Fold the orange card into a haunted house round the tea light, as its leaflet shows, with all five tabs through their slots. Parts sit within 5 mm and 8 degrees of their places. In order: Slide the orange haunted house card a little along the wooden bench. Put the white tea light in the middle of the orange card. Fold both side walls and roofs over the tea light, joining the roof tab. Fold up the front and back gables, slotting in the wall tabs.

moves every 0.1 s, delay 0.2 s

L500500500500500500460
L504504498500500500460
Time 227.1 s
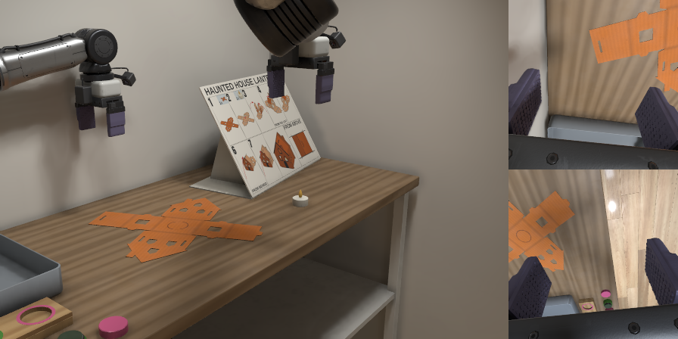C517 R521542503500600500578500437094e509498422 L416566541500600500578500437094e360526481

L510510495500500500460
L520519491
L527527488500500500460
L533532485500500500460
L535534483500500500460
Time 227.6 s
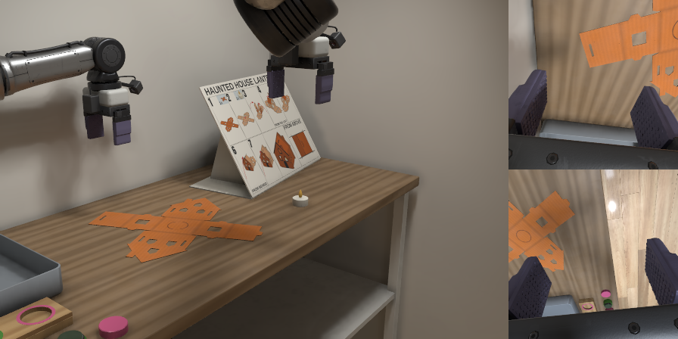C517 R521542503500600500578500437094e509498422 L421572539500600500578500437079e364526480

L536535483500500500460
L535536483501500500460
L535535484501500499460
L536535483500500499462
L535534484
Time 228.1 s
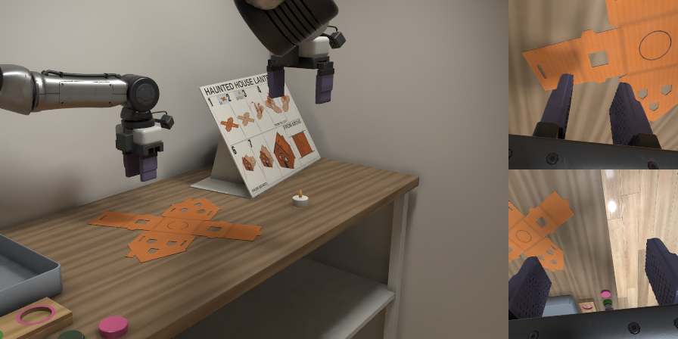C517 R521542503500600500578500437094e509498422 L440590530499600500578500437034e379526477

L533532485
L527526488
L519518491
L510510495
L503504498
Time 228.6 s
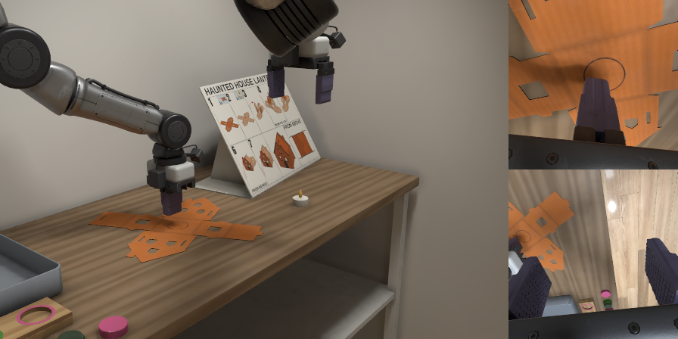C517 R521542503500600500578500437094e509498422 L456606523500600500578500437000e399519480

hold
L500500500
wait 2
Le498499506
Le496498509
Le495498509
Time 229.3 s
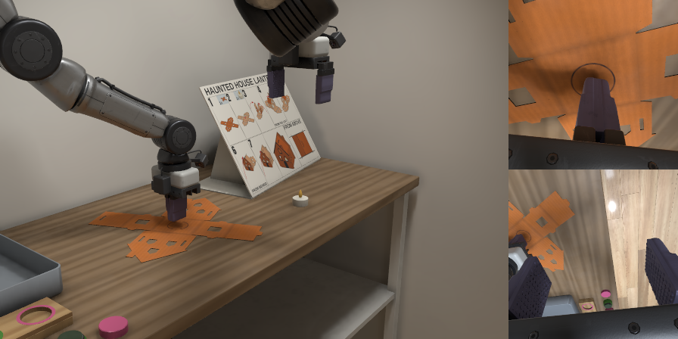C517 R521542503500600500578500437094e509498422 L458609521500600500578500437000e404516481

Le496499508
Le496499509
hold
L501504501
L501509499
